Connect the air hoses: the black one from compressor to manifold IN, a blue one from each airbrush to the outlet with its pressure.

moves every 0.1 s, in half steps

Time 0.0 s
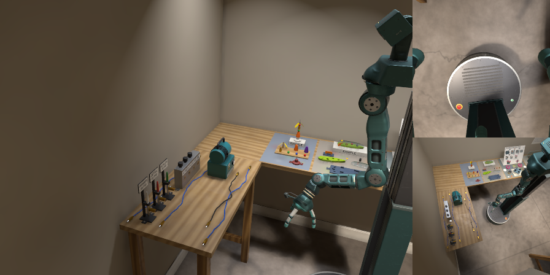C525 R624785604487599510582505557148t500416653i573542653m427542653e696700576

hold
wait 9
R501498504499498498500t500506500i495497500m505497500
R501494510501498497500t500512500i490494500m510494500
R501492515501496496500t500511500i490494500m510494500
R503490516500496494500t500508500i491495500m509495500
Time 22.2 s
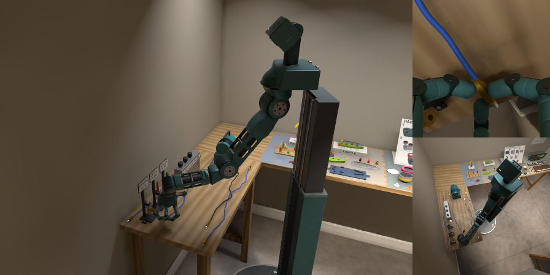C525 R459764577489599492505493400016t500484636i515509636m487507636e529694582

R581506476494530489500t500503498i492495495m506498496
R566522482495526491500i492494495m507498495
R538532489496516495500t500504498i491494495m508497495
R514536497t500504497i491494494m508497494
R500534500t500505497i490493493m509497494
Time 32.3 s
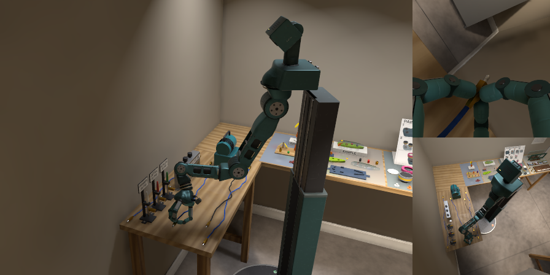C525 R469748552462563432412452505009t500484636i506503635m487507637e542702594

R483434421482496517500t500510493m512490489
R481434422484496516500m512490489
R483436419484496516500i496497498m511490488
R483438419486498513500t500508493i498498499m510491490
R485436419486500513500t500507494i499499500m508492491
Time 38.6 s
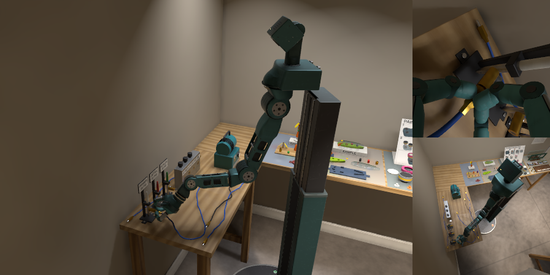C525 R444759587427561532507460591004t500485636i500500626m487508637e551706592

hold
R474498509
Ri489494496
Rt500522479i503502514m530483466
Rt500522480i501501511m529483467
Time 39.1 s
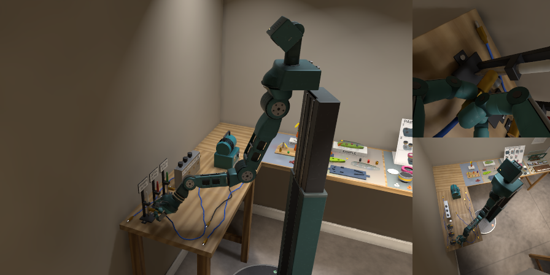C525 R443759587427561532507460591013t500486636i486492613m487507637e550705592

hold
R480496509
R474496511
R469496513
R467496514
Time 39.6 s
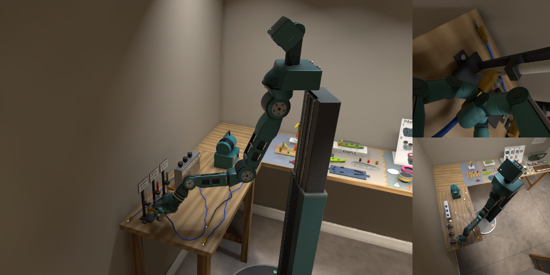C525 R443759587428562532506460592013t500486636i486492613m487508637e549705592

R465496514
hold
hold
R476496510
R487496505
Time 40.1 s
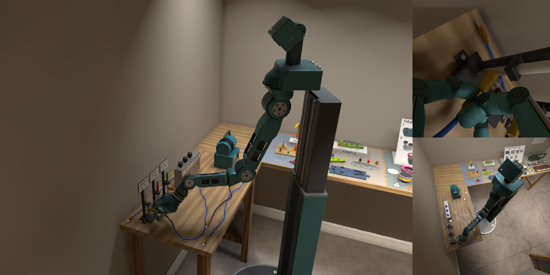C525 R443759587428562531506461592013t500486636i486492613m487507637e549705592

R496498501
R504498499
R506498498
R508498497t500522478i500500508m529483465
Rt500521479i501501509m528484467
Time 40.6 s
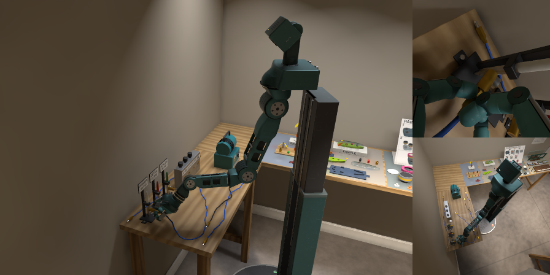C525 R443758587427560532508460591012t500486637i487492614m488507638e551706592

Ri501500508m528484466
Rt500522477i500500507m529483464
hold
Rt500518483i499500502m524486474
R502500499t500507495m510494493
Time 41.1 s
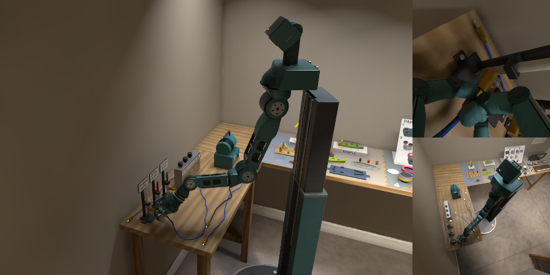C525 R443758587427560532508460591012t500486637i487493614m488507638e552706592

R498500501t500499500i500500501m499500500
R494500502t500498500i501501500
R491502503t500498500i502501501m498501500
Rt500498500i503502501m498501500
Rt500495500i510506509m495503500
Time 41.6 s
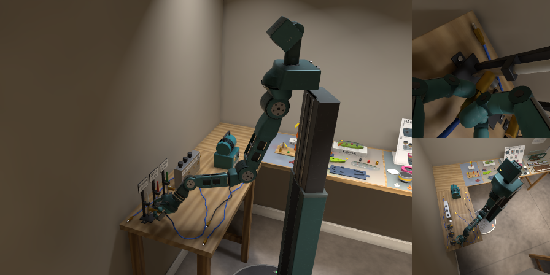C525 R442758588426559532508460591015t500484637i488493612m485508638e551706592

Rt500490499i526515519m491505499
R500500500t500492499i536521522m491505498
R508492497t500498500i530518517m496502499
R517480494t500501500i512507507m501499500
R528464495498502501500i500500502m503498500
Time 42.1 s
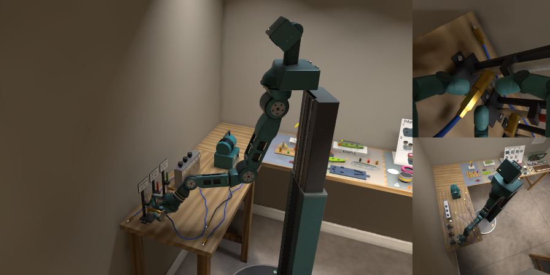C525 R444756587426559533508460591035t500476637i524514636m478513637e553706592

R535452505496506501500i496498500
R541460539492514501500
R545480575489524499500
R546498596489530498500
R545510599491532499500
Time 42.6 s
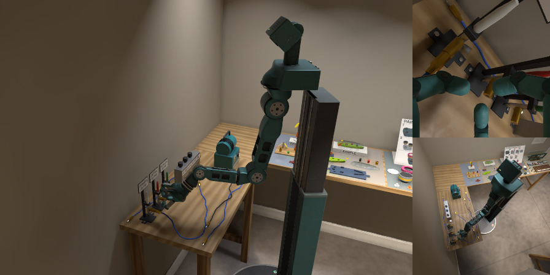C525 R455749600432562539522467592030t500476637i520512636m480512637e564709595

R546518596495532498500
R547522594497530497500
R548522591499530496500
R550522591498532494500
R551520592498532494500
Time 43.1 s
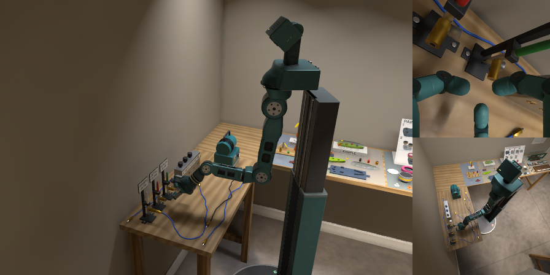C525 R468754626447566554546469583030t500476637i520512636m480512637e571710596

R553520592495532493500
R555516591495532491500
R555512591495534491500
R557512590493534492500
R559516585491534493500
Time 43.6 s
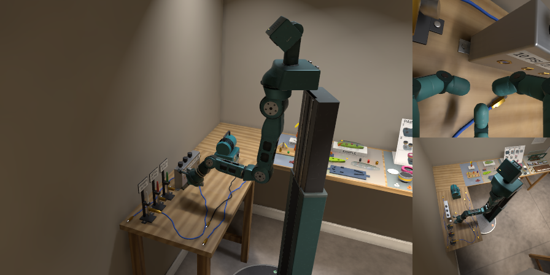C525 R484759651470572562567470568030t500476637i520512636m480512637e572710598

R555522578492532496500
R547526568493528498500
R534522550496522499500
R521516531498514501500
R510510511
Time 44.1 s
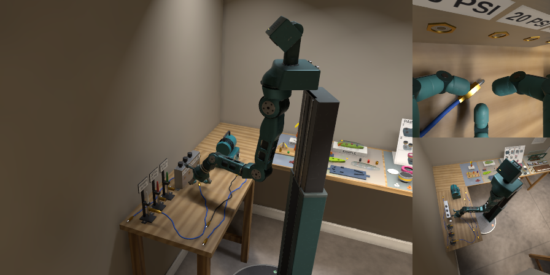C525 R495765667485576563580472553030t500476637i520512636m480512637e570709600

R503502503500502500500
R500500500
hold
R500502500
R500512500
R500522500
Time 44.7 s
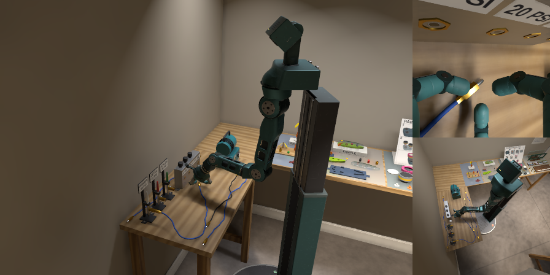C525 R495766668486576563581472552030t500476637i520512636m480512637e570709600

R500526500
R500522500
R500514500
R500508500
hold
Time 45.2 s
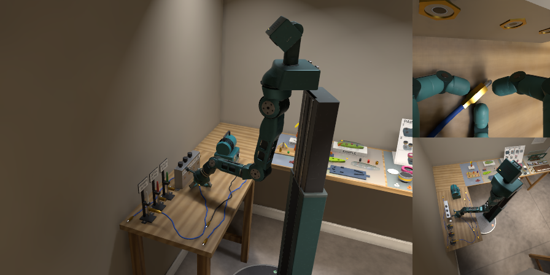C525 R496771668486576563581472552030t500476637i520512636m480511637e569709601

hold
hold
R498506501t500504500i496498500m504498500
R498508501
R500508500t500504500i496498500m504498500
Rt500504500i496498500m504498501
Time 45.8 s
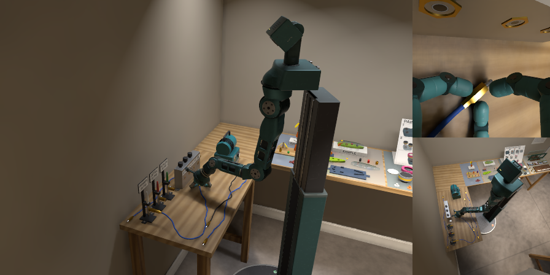C525 R496771668486577563581472552022t500480637i517510636m484509636e569709601

R498508501t500504500i496498500
Rt500504500i496497500m504498501
Rt500500499i496497500m499500500
R498508501i496497500
Ri496497500
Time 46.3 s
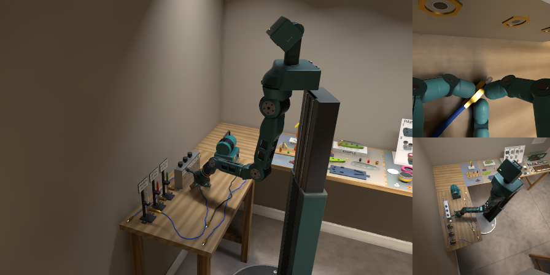C525 R496772668486577563581472552013t500483636i511506637m487508636e569709601

Ri495497500
Ri495497500
Rt500501500i499500499
Rt500504498i496498496m503498498
hold
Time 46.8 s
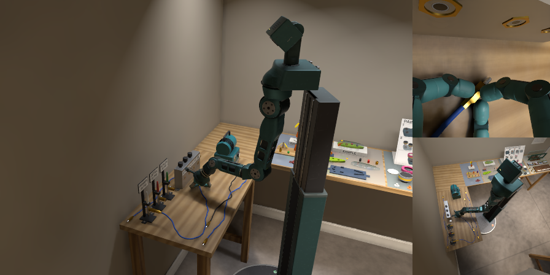C525 R496772668486577563581472552010t500483636i506503636m487508635e569709601

Rt500504498i496498497m504498498
Rt500505497i498499499m505497498
R497504499t500506496
R497496499501502502500i498499499m506497498
R497484499t500507495i498499499m506496497
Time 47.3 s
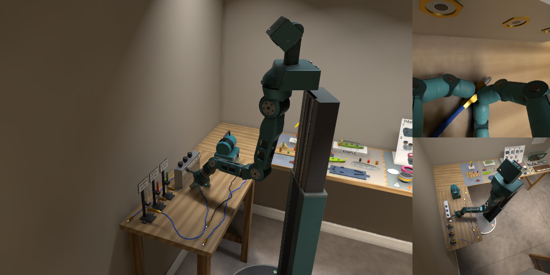C525 R496771667486577563581472552007t500483637i503502633m488507635e569709601

R499468503501500502500t500508495i498499499m507496496
R503462503502494499500t500506496i501501502m504497497
R509462507504484501500t500507495i500500501m505496496
R513466513505476502500t500508495m506495496
R515472518508468504500m506495496
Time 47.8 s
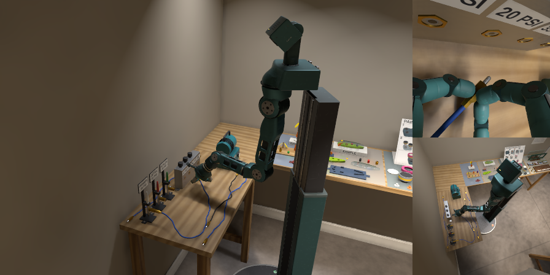C525 R497762669479575563575472559006t500483637i502501633m488507635e572710600

R514478521510464503500t500508494m506495495
R516484522510462503500m506495495
R517488524510460505500i501500501m506495495
R515490524510460505500m506495495
R515494524510460505500i501500502m506495495
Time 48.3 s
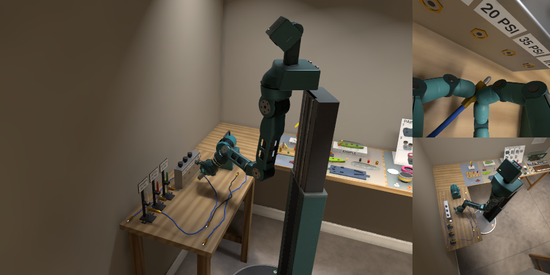C525 R500758675454568557552468580006t500483637i502501633m488507635e573710601

R514496527513458506500m506494495
R514498529513456506500m506494495
R509498531513456506500t500509493i500500501m506494495
R505500532511456507500i499499499m507493494
R494504532509462507500t500510492i497498498m508493494
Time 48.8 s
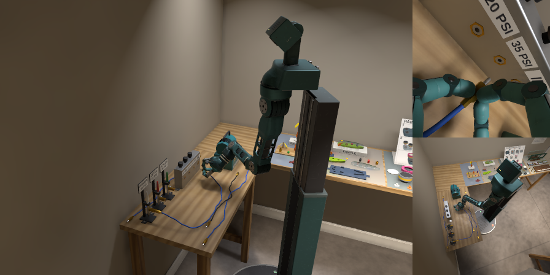C525 R502757682430559540519461590006t500483637i503502635m488507634e570708614

R483506529508470506500t500508494i497498497m504496498
R474506522t500507494i500500499m503496499
R475504513t500508493i500500499m504496498
R485502505t500507494i500500499m503496498
R494500500t500505496i501500500m503496498
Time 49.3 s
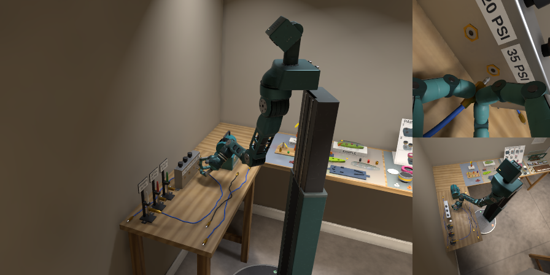C525 R497758687424556533508458591006t500484636i502501633m487508636e566704624

Rm504496497
Rm504496496
Rm504496496
Rm505496496
Rm505496496
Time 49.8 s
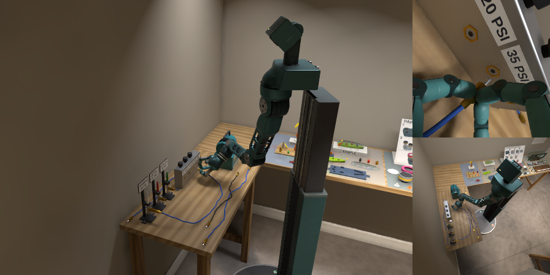C525 R497758687424556533508458591007t500484636i503501633m487508636e566704624

R500500500499500496500m505496496
R498500501497500491500m505496496
R493498505493498486500
R491498505492498482500
R491496503491500480500
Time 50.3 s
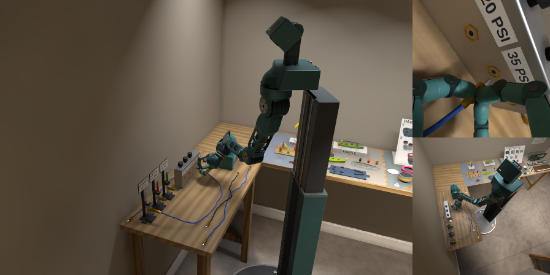C525 R496758687429564530504462592007t500484636i503501633m487508636e563702627

R492498503492500482500
R494498502495498487500
R496498501497498492500
hold
R500500500
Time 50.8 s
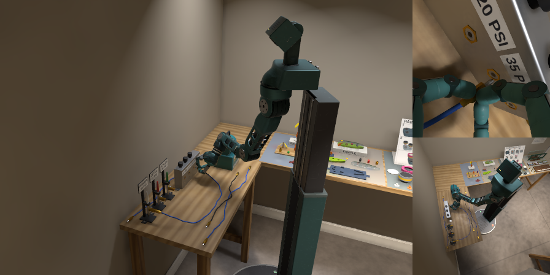C525 R495758688436572526499465594007t500484636i503501633m487508636e560700630

hold
hold
Rt500504498m506496496
hold
hold
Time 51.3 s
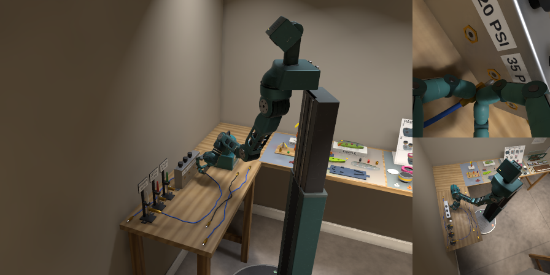C525 R495758688436572526499465594006t500484636i503501633m487508636e560700630

hold
R496502501501496497500
R492506503501492497500
R489506504501492497500
R486504507502494499500
